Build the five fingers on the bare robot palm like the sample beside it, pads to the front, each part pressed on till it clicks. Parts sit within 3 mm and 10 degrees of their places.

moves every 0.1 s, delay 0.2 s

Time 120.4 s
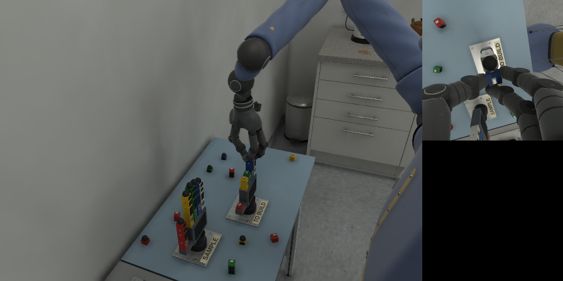C534 R521676491510600498574492434003t500483674i515518678m485499675e595548553

hold
Ri500465482m500486493
R501506499
R501509499
R501510499i500470486m500480487
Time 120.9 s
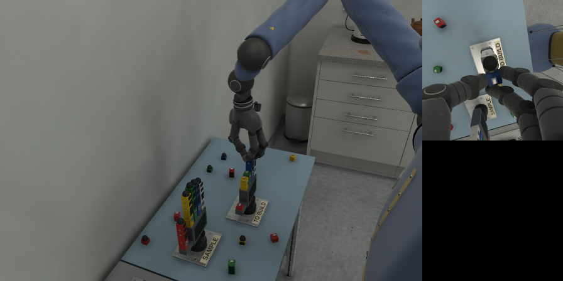C534 R521676491509600498574492434003t500483674i515518678m485499675e595548553

R501511499
R501511499
hold
hold
R501505499
R501500499
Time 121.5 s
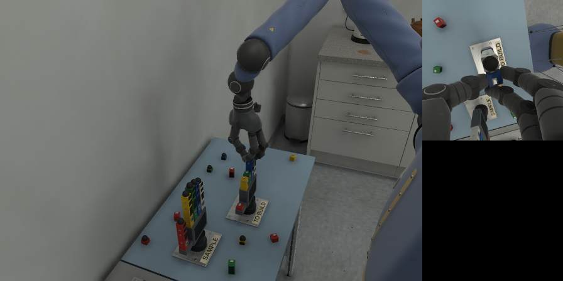C534 R521677491509600498574492434002t500484673i515519677m485498674e595548553

R501497499
R501496498
R501496498
hold
hold
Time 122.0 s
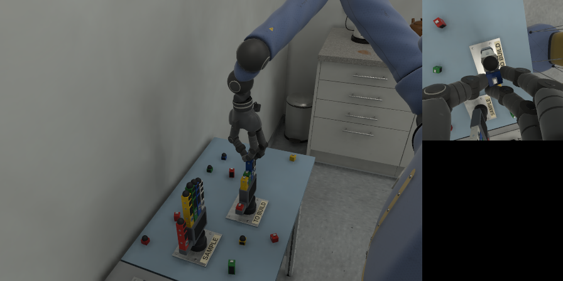C534 R521676491510599498575491434003t500484674i515519678m485498674e595548553

R500498497t500516493i500484494m500490495
Rt500501500i500499500m500499500
R500496496t500499500i500501500m500501500
R500493495500501500500t500498500i500503500m500503500
R498488488501505501500t500497499i500503499m500504499e499494495
R496486479501510501500t500492500i500508499m500514501e494493491
R493495463502518501500t500484501i500510500m500527503e480499486
